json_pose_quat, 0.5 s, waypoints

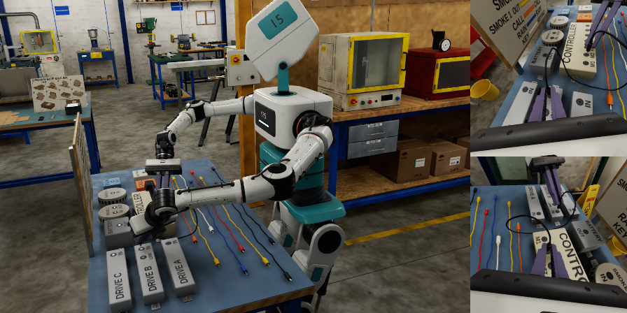R 557 31 91, 23 67 -71, 94 -33 0, 12. L 645 229 81, 28 -64 -72, -92 -39 0, 11. Base. Camera 659 1348 720, -26 -90 -34, -95 29 -4
{"right": {"position": [0.557, 0.031, 0.091], "rotation": [0.222, -0.755, -0.534, -0.309], "gripper": 0.012}, "left": {"position": [0.645, 0.229, 0.081], "rotation": [0.207, 0.772, -0.511, 0.315], "gripper": 0.011}, "base": [0.000, 0.000, 0.000]}

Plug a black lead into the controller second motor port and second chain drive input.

{"right": {"position": [0.556, 0.031, 0.075], "gripper": 0.000}, "left": {"position": [0.643, 0.230, 0.063], "gripper": 0.000}}
